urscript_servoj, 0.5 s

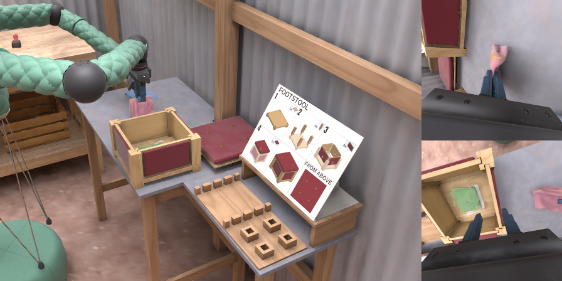R joints 109 65 -113 123 -87 81 59, 638 -332 252, 0 -1 -100, 4 100 -1, 44. L joints 78 36 -100 102 -77 36 51, 736 -49 83, -1 -71 -71, 1 71 -71, 3. Torso joints 724. Base. Camera 44 -1941 1103, 42 74 -53, 87 -49 1
servoj([1.8988, 1.1335, -1.9717, 2.1481, -1.5246, 1.4119, 1.0275]) # right
rq_move(154) # right
servoj([1.3579, 0.6333, -1.7439, 1.7787, -1.3355, 0.6215, 0.8884]) # left
rq_move(249) # left
set_torso([0.724])
set_base([0.000, 0.000, 0.0000])

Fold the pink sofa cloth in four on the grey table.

servoj([1.3202, 0.6710, -1.7461, 1.7650, -1.3065, 0.6156, 0.8034]) # left
rq_move(255) # left
set_base([0.000, 0.000, -0.0002])
